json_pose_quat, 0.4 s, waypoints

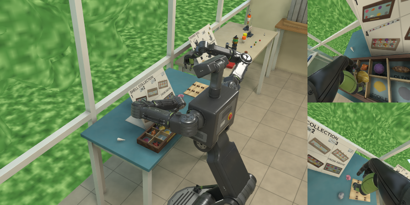R 423 -377 330, -1 0 -100, 98 -18 -1, 13, tips 14 27 125, 15 66 126, 6 44 74, -10 40 66, -22 39 60. L 349 24 93, 1 0 -100, -77 -64 0, 22, tips 15 -21 125, 15 -72 126, 6 -44 65, -10 -42 58, -21 -41 52. Base. Camera -590 1308 1398, 51 -64 -57, -78 -62 0
{"right": {"position": [0.423, -0.377, 0.330], "rotation": [0.003, -0.767, -0.641, 0.001], "gripper": 0.013, "thumb": [0.014, 0.027, 0.125], "index": [0.015, 0.066, 0.126], "middle": [0.006, 0.044, 0.074], "ring": [-0.010, 0.040, 0.066], "little": [-0.022, 0.039, 0.060]}, "left": {"position": [0.349, 0.024, 0.093], "rotation": [0.000, 0.906, -0.424, 0.003], "gripper": 0.022, "thumb": [0.015, -0.021, 0.125], "index": [0.015, -0.072, 0.126], "middle": [0.006, -0.044, 0.065], "ring": [-0.010, -0.042, 0.058], "little": [-0.021, -0.041, 0.052]}, "base": [0.000, 0.000, 0.000]}

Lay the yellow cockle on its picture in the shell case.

{"right": {"position": [0.422, -0.376, 0.331], "gripper": 0.012, "little": [-0.021, 0.039, 0.060]}, "left": {"position": [0.332, -0.018, 0.068], "rotation": [0.002, 0.935, -0.354, 0.001], "gripper": 0.007, "thumb": [0.016, -0.030, 0.123], "index": [0.016, -0.063, 0.124], "ring": [-0.010, -0.043, 0.058], "little": [-0.022, -0.041, 0.053]}}
